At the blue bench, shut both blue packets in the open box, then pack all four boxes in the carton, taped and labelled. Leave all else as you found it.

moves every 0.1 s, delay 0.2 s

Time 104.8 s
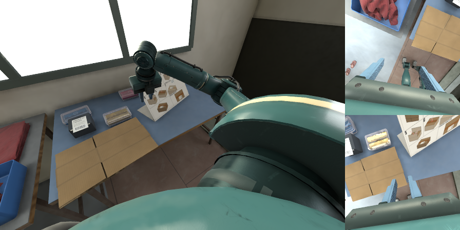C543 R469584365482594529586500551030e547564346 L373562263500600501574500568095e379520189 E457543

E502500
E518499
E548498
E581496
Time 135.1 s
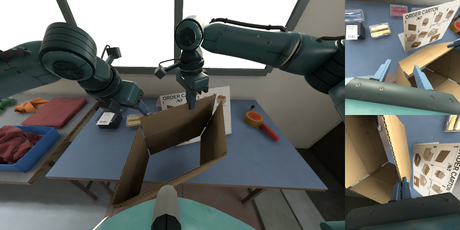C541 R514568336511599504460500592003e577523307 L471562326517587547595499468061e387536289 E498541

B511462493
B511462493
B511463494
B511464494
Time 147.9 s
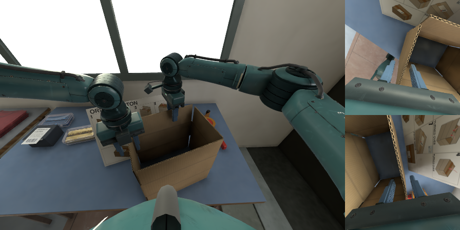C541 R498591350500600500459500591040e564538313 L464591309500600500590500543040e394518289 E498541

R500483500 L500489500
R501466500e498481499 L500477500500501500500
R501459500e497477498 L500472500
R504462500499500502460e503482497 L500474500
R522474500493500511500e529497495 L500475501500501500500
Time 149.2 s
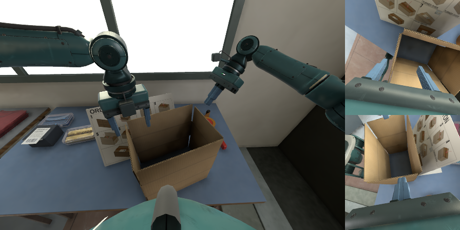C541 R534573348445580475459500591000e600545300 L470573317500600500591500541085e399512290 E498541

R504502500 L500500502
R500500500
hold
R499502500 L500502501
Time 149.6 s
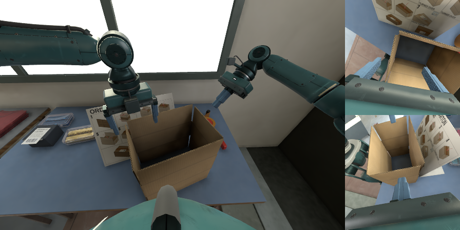C541 R539576348439574472459500591000e605549296 L471573319500600500591500541110e401512292 E498541

R494511498500501500500 L500512502500501500500
R489520495500502500500 L501522502500502500500e501506504
R488524495500502500500 L501527502500502500500
R487523495500502500500 L502526503500502500500
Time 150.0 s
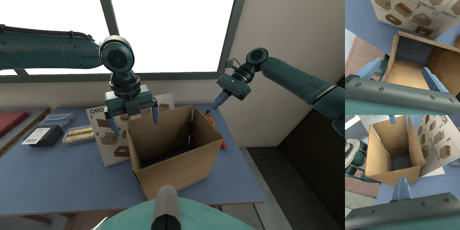C541 R537579347439574473460500591000e605550296 L471576319500600500592500540110e401513292 E498541

R486517494500502500500 L506519504500502500500
R484510493 L511512506
R479506491 L516507508
R475507490e495501504 L520505509
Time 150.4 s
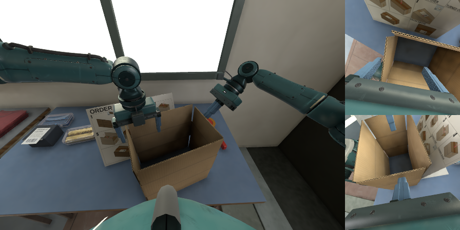C541 R531587345438574475462500593000e605554295 L473586321500600500593500538110e403517295 E498541

R474511490 L521506509
R476516490 L522508509
R481523492500500500500 L521511509
R487528494 L520513508
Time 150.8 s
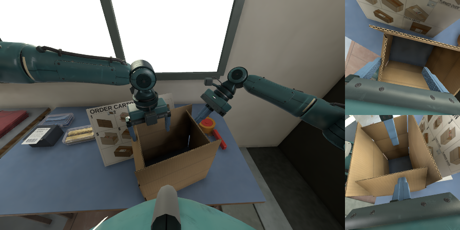C541 R521591341438574475462500593000e604555296 L481589325499600499593501538110e411518300 E498541

R496532498 L519515508e519505508
R503532500 L518517508
R504522501 L516519507
R503510501 L513522506
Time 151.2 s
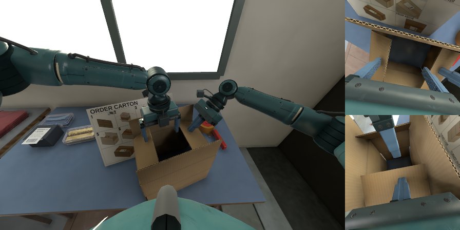C541 R516602339437574475462500593000e602560297 L490594328499600499593501538110e420521305 E498541

L509522504
L507520503
L504518502
L502515501
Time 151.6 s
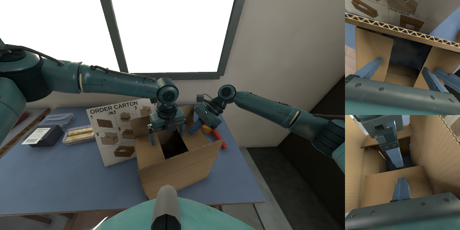C541 R517605339438574475462500593000e601563296 L495603330499600500593501538110e426526307 E498541

L501509501
hold
hold
L500502500
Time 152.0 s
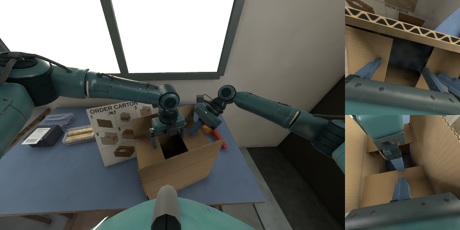C541 R517606339438574475462500593000e601563296 L495608330500600500593500538110e428529308 E498541

hold
hold
hold
R501500501
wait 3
R517487499
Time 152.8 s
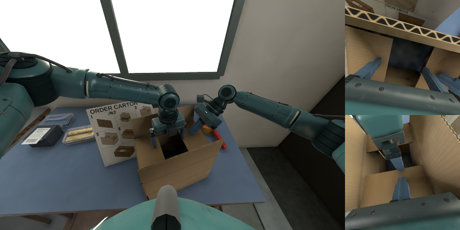C541 R517606339438574475462500593000e601563296 L495608330500600500593500538110e428529308 E498541

R535474498
R542470497e524483484
R540471495e522482484
R538473488
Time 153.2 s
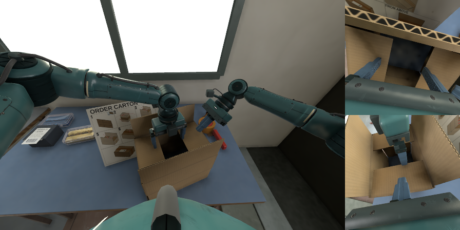C541 R527598339438574475463500593000e606560293 L495608330500600500593500538110e428529308 E498541

R535477478
R529484466
R523490457
R519493454
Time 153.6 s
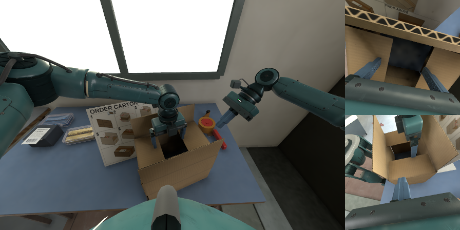C541 R543587331438574476463499593000e617553283 L495608330500600500593500538110e428529308 E498541

R513493455
R492496463
R469500472
R456503481e493502516
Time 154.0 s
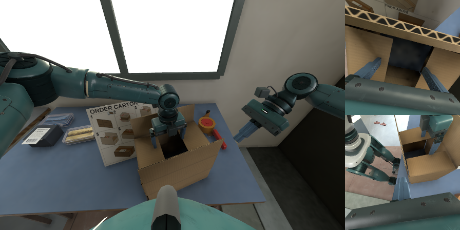C541 R550584312438575476463499593000e627550266 L495608330500600500593500538110e427529308 E498541

R453503490
R459501504
R468502516
R478504525
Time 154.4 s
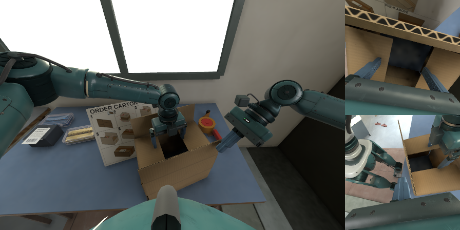C541 R534585305438575475462500593000e625550270 L496607330500600500593500538110e428529308 E498541

R485507530
R487513530
R488520527
R490527522e487508513
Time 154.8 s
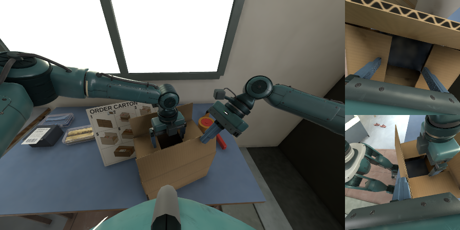C541 R522586316438574475462500593000e617554283 L495607331500600501593500538110e427529308 E498541

R493533517
R496536510
R499536504 L499500500500500500485
R500525501 L498487500
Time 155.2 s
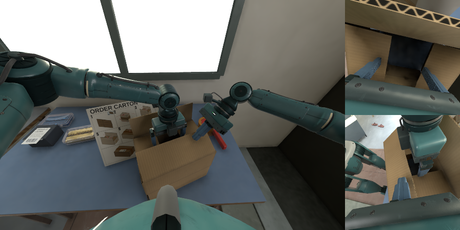C541 R518597325437574475462499593000e611557289 L496607330500600500593500537110e428529308 E498541

L498475498e495484496
L502476487e498483496
L508485477e501486497
L511494471e506492499
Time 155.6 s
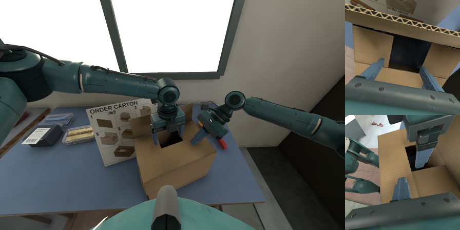C541 R518604325438574475462499593000e609561289 L495601329500600500593500538095e427526307 E498541

L512500471e508495500
L509508479e507500501
L505514488
L502517495
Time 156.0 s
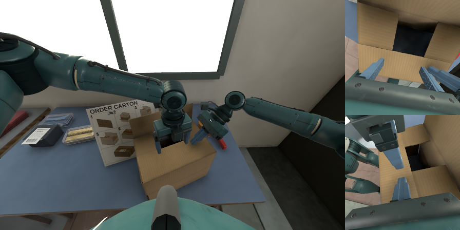C541 R518604325438574475463499593000e609561289 L500599317500600501593500537095e428522307 E498541

L501517498
L500510500
L500504500
hold
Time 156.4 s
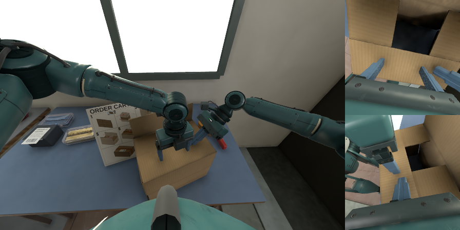C541 R518604325438574475463499593000e609561289 L501605315500600501593500538094e431525308 E498541

hold
L499506500
L499507500
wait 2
R514492514
R527481529
R531474536
R530474536
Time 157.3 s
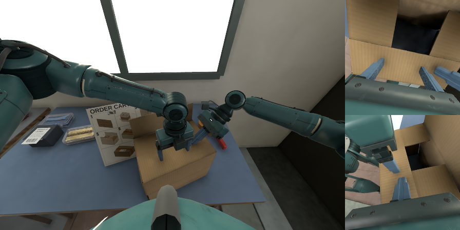C541 R518604326438574475462500593000e610561290 L501605315500600501593500538094e431525308 E498541

R525476539e489485514
R518478542
R504483545
R491489547
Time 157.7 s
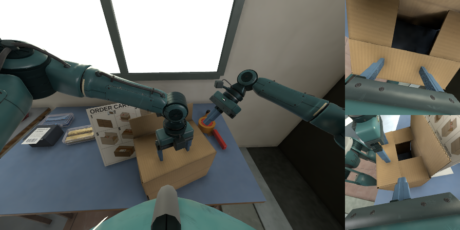C541 R532592341438574475462500593000e607555294 L501605315500600501593500538094e430525308 E498541

R485493544
R485495539
R483496532
R472498519
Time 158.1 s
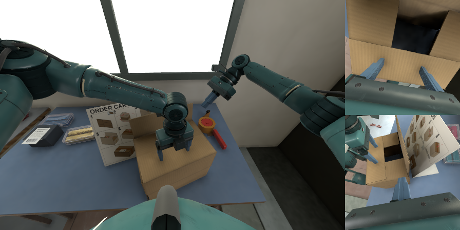C541 R532586361438574474462500593000e590551306 L501605315500600501593500538094e431525308 E498541

R460501505
R455503490e498504499
R458504478e514506495
R471503470
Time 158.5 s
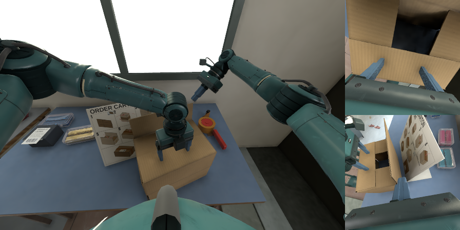C541 R519584371438574474462501593000e573548312 L501605315500600500593500538094e431525308 E498541

R484502466
R499504466
R508507467
R511514468
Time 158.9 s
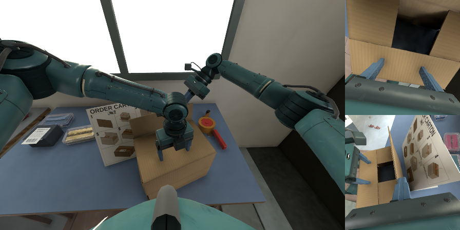C541 R506585359438575475462500593000e581551310 L501605315500600500593500538094e431525308 E498541

R510521471e525511485
R508529476e519511487
R506534482
R504538489
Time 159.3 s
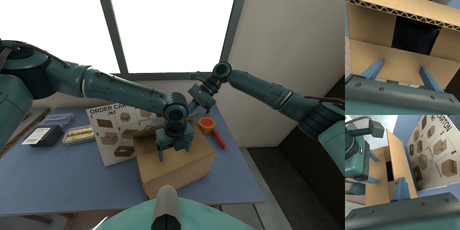C541 R510589346438574476463499593000e594556303 L501605314500600500593500538094e430525308 E498541

R502537494
R500524498
R500511500
hold
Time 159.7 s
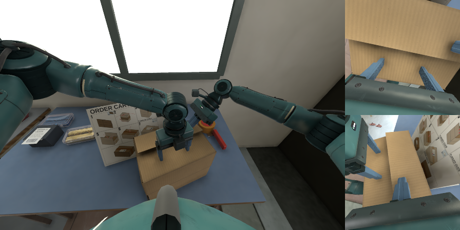C541 R512602340438574475462500593000e598561299 L501605315500600501593500538094e430525308 E498541

hold
R497486507 L499498500
R495469514 L499488500
R496461518e490478512 L500480500
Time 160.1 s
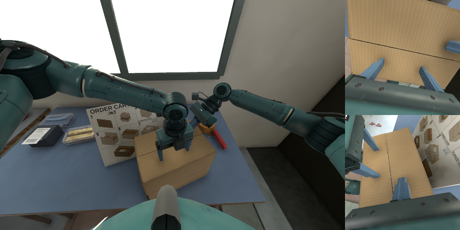C541 R512604340438574475462500593000e598562299 L501605315500600501593500538094e430525308 E498541

R499461519 L500478500
R503462521 L500477501
R509465523502499499540 L500478501e497487496
R522473526512493496540 L500478500e498486495
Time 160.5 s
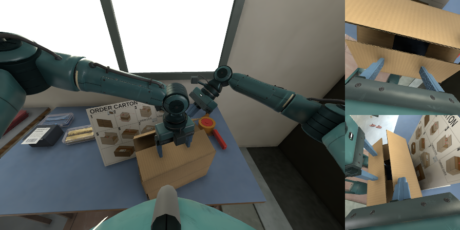C541 R511588346438574475462500593000e594554303 L501597314500600500593500538095e429521307 E498541

R535484527522486493540 L500478500
R540505523526482491540 L500478500
R540524518527480489533 L500477501
R541538514527477487500e521504487 L500478501
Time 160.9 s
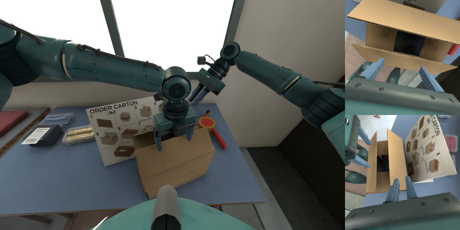C541 R520576357445581482452487587022e591546305 L501588314500600500593500537095e428516304 E498541

R540543511528475487500 L500479500
R540547508527473486500 L500481500
R540548506526472484500 L501484500
R539549505524472482500 L500485500
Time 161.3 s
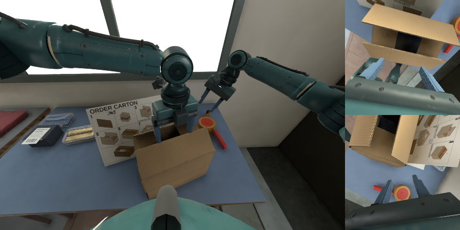C541 R538591364464593503423468555055e600548300 L501578314500600500593500538095e427512303 E498541

R537550504521473482500e517511483 L500486500
R534551504517475483500e513511485 L500489500
R531550504513479485500e508512489 L500492500
R525542503508485489500e504513492 L500493500
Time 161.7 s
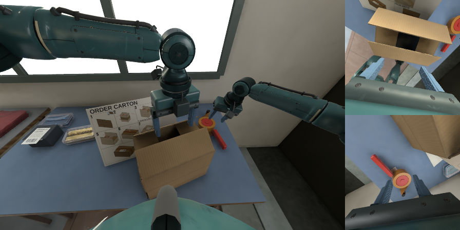C541 R555612367482595526402480506055e609554291 L501571314500600500593500537095e427509301 E498541

R517530502505490493500e501510496 L500493500
R508516501503495496500
L500499500
R500500499
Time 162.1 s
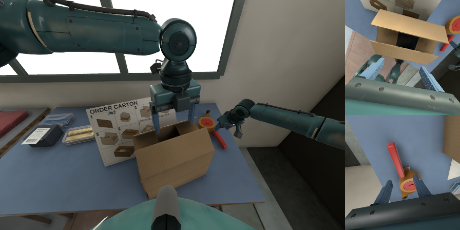C541 R565629368491593536402497481055e612559288 L501568314500600500593500537095e427508301 E498541

hold
R500503501
R499515506
R499528510
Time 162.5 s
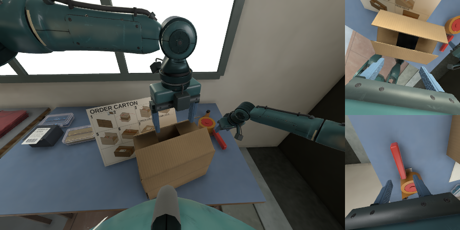C541 R567632368492593537402500479055e612560287 L501567314500600500593500537095e427508301 E498541

R499533511
R498531511
R498524509
R499517506
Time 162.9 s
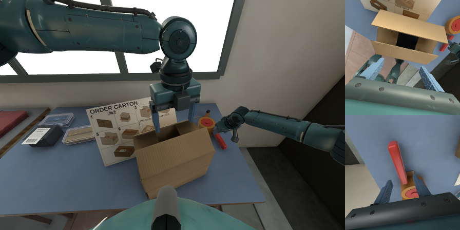C541 R566642372492593537402500479055e607564290 L501567314500600500593500537095e427508301 E498541

R499515505
R499514505
R499508504
hold
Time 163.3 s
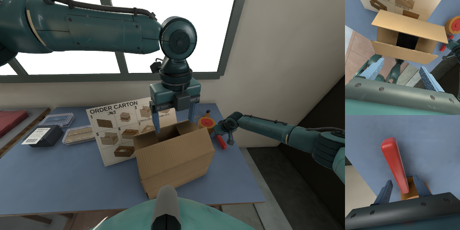C541 R566651375492593537402500479055e601569293 L501567314500600500593500537095e427508301 E498541

hold
hold
hold
R501500500500499500460
R501500500500499500460
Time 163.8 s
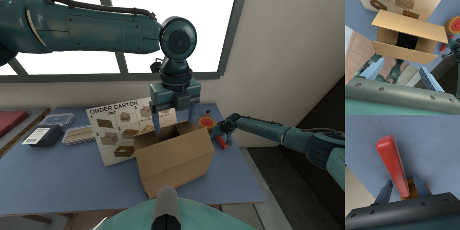C541 R565653376492593537402500479055e600571294 L501567314500600500593500537095e427508301 E498541

R500500500500500500460
R500500500500500500460
R499500500500500500466
R500500500
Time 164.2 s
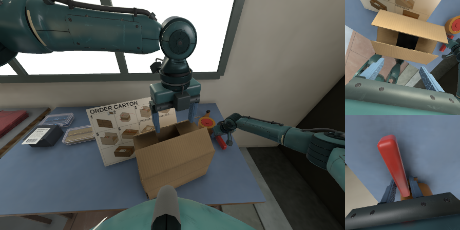C541 R565653376492593537402500478029e600571294 L501567314500600500593500537095e427508301 E498541

hold
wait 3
R500483500 L499501505500503500495
R500466500 L497502510501507500500
R499456502 L496503512502509499500
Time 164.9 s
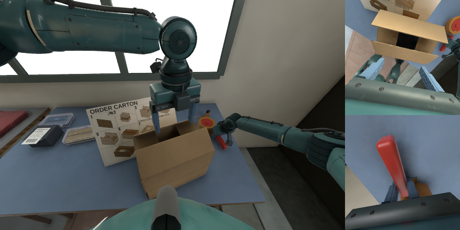C541 R565653376492593537402500478022e600571294 L501567314500600500593500537095e427508301 E498541

R498456502500502502500 L496503512502509499500
R495458508496510510500 L495503515502511500500
R492459514491520519500e496487508 L494504517502513500500
R490460518489524523500e491489511 L494504518502513500500
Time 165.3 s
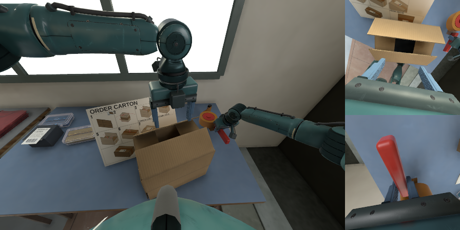C541 R565638375492593535402499479022e605564293 L499568319501600502597499526090e426510301 E498541

R490459518490524523500e491491510 L495504517502512500500
R490459517490524523500 L495504517502513500500
R491458518489524523500 L495504517503513499500e497504501
R491459519489524523500 L495504517503513499500
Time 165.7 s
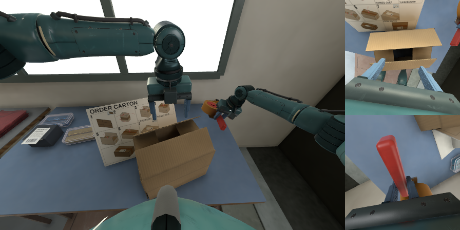C541 R562621382473593525406469515022e601559297 L497570327501600505600498507090e424513302 E498541

R490458519489524523500 L495503517502512500500
R491459518489523523500 L495503516502512500500
R491458519490523523500 L495503517502513500500
R492459519490524522500 L495504516502512499500
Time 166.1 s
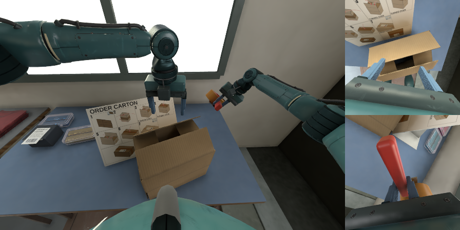C541 R558605388452585522430448549022e594555302 L495571334503600507599498489090e423516303 E498541

R492458520489524522500 L495504516503512499500
R493459520489523522500 L495503516503512500500
R493458520489523522500 L495503516502512500500
R494458521489524522500 L496504516502512500500
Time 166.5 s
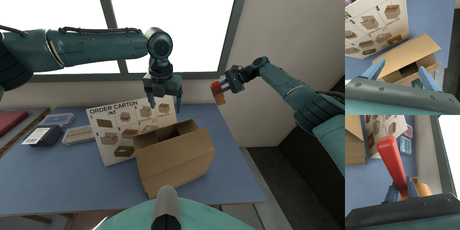C541 R554585398432567529480445581022e589551306 L493573342506599510595498468090e422519304 E498541

R494458521489524522500e503491500 L496504515502512500500
R494459520489523522500e505493497 L496503513502510500500
R495462518490522521500e506495499 L496502511502508500500
R497470514492517516500e504497499 L497502509501507500500
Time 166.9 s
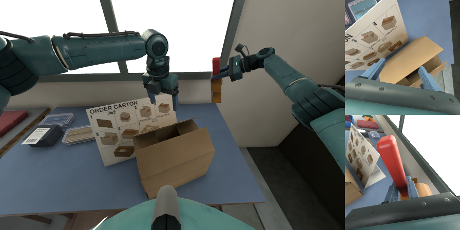C541 R551567407425550544528462588022e587547307 L491575349507599511587499451090e422522305 E498541

R499480510495512511500e504497499 L498502507501506499500
R500490506497506506500 L499502504
hold
hold
